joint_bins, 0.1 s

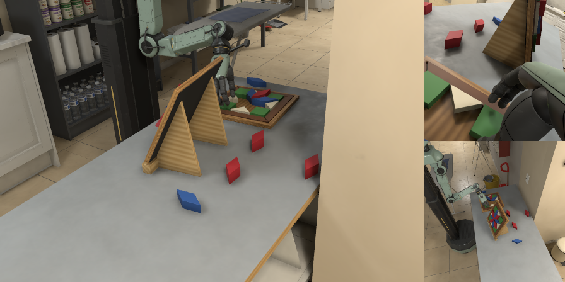R joints -8 -10 119 -37 -95 86, 467 -71 59, 22 3 -97, 14 -99 0, 61, tips 19 16 149, 31 95 150, 8 98 150, -14 48 79. Torso joints 712. Base. Camera 1323 -1398 755, -51 71 -49, 83 56 -5

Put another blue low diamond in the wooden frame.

127 129 129 135 137 106 125 128 128 128 128 127 128 128 128 128 128 128 128 128 128 128 128
